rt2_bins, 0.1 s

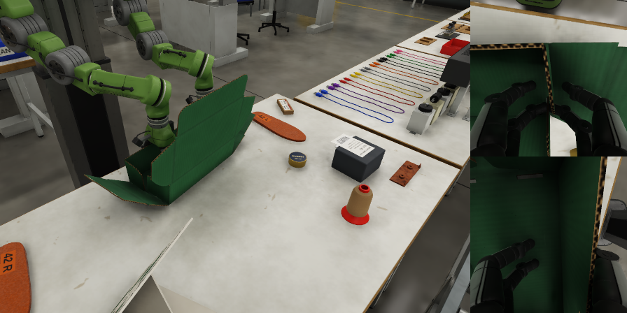R 523 -30 15, -4 0 -100, -99 -10 4, 48, tips 19 -28 143, 18 36 146, -18 36 146, -18 -24 143. L 547 162 37, 16 1 -99, -11 99 0, 40, tips 18 28 146, 18 -28 147, -18 -7 142, -18 6 141. Base. Camera 1259 -469 663, -55 58 -60, 71 70 3

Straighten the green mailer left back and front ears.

0 128 128 128 128 128 128 130 128 128 128 128 128 128 128 128 128 128 128 128 127 128 128 128 129 128 173 128 128 128 128 128 128 128 128 128 128 128 128 128 128 128
